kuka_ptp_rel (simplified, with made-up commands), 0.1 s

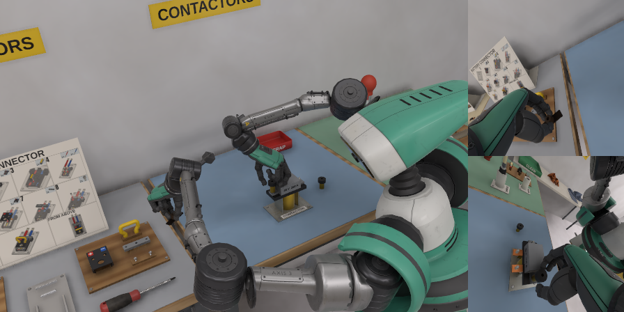R joints 138 9 -123 67 -41 115 16, 519 -92 121, 0 1 -100, -86 -51 0, 32, tips 15 23 124, 24 70 126, 6 70 126, -10 40 66, -22 39 59. L joints 122 45 -94 88 76 -68 43, 674 181 123, 0 -1 -100, -100 7 0, 8, tips 14 -35 124, 23 -58 125, 6 -57 125, -10 -43 56, -22 -42 51. Torso joints 119. Base. Camera -110 856 896, 54 -67 -51, -81 -58 -9

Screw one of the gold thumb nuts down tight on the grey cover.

R: PTP_REL {A1 1.04, A2 0.53, A3 1.48, A4 4.26, A5 -5.91, A6 -0.90, A7 -8.42}
R: GRIP(32.1)
L: PTP_REL {A1 0.01, A2 0.13, A3 0.02, A4 0.09, A5 0.02, A6 0.02, A7 -0.03}
L: GRIP(0.0)
